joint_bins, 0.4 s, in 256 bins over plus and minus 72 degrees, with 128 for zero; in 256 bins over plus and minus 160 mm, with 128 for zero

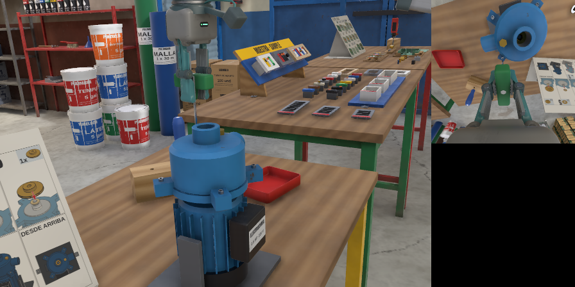R joints -8 103 193 193 1 -101 18, 872 113 321, 2 1 -100, 18 98 2, 20. Torso joints 613. Base. Camera 490 680 451, 50 -81 -31, -86 -51 -5

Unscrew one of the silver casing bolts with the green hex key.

127 128 130 130 126 127 218 29 128 128 128 128
